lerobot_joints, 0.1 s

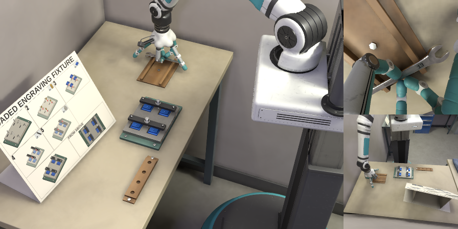R joints 37 69 77 -6 34 68, 533 -379 20, -3 -5 -100, -19 -98 5, 12, tips 0 -13 132, 111 -36 130, 7 13 134, -7 13 134, -105 -34 137. Torso joints 874. Base. Camera 201 1293 1364, 12 -70 -70, -98 -18 1
{"j1.pos": 37.3, "j2.pos": 68.5, "j3.pos": 77.1, "j4.pos": -5.9, "j5.pos": 34.2, "j6.pos": 68.4, "grip.pos": 7, "thumb_x.pos": 0.0, "thumb_y.pos": -12.7, "thumb_z.pos": 132.3, "index_x.pos": 110.9, "index_y.pos": -36.3, "index_z.pos": 129.9, "middle_x.pos": 6.5, "middle_y.pos": 13.0, "middle_z.pos": 133.9, "ring_x.pos": -7.3, "ring_y.pos": 12.6, "ring_z.pos": 134.3, "little_x.pos": -104.6, "little_y.pos": -33.9, "little_z.pos": 136.5, "t1.pos": 873.8, "forward.pos": 0.0, "left.pos": 0.0, "turn_left.pos": 0.0}

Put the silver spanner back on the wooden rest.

{"j1.pos": 37.3, "j2.pos": 68.5, "j3.pos": 77.1, "j4.pos": -5.9, "j5.pos": 34.2, "j6.pos": 68.4, "grip.pos": 9, "thumb_x.pos": 0.0, "thumb_y.pos": -13.6, "thumb_z.pos": 132.0, "index_x.pos": 109.9, "index_y.pos": -36.0, "index_z.pos": 129.8, "middle_x.pos": 6.8, "middle_y.pos": 14.0, "middle_z.pos": 133.7, "ring_x.pos": -7.6, "ring_y.pos": 13.6, "ring_z.pos": 134.0, "little_x.pos": -104.7, "little_y.pos": -33.6, "little_z.pos": 137.1, "t1.pos": 873.8, "forward.pos": -0.1, "left.pos": 0.0, "turn_left.pos": 0.0}
